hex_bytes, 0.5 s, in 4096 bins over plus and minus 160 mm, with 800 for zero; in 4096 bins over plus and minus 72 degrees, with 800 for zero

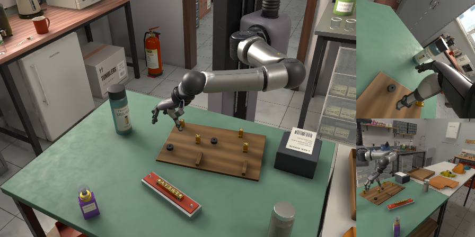R -67 635 828, 0 100 0, -86 0 51, 81, tips 12 -10 103, 20 89 104, 5 90 105, -8 33 56. Base. Camera 749, -3 59 80, 100 5 0

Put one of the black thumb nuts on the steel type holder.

8097FB806800800800000800800800800800800800800800800800800838784801
